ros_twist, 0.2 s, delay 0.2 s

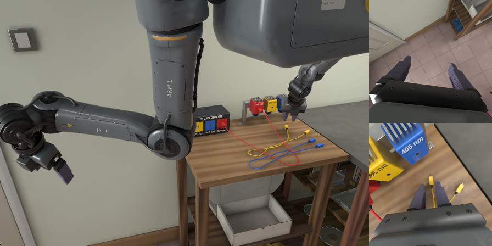R 464 -519 72, 41 -28 -87, -58 -81 -1, 27. L 335 483 203, 37 -20 -91, -75 -64 -16, 94. Base. Camera -403 440 663, 80 -39 -45, -45 -89 -2

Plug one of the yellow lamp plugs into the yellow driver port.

right_twist: {linear: {x: 0.007, y: -0.002, z: -0.019}, angular: {x: 0.02, y: 0.01, z: -0.03}}
right_gripper: {position: 0.027}
left_twist: {linear: {x: 0.000, y: 0.000, z: 0.000}, angular: {x: 0.00, y: 0.00, z: 0.00}}
left_gripper: {position: 0.094}
cmd_vel: {linear: {x: 0.000, y: 0.000}, angular: {z: 0.00}}
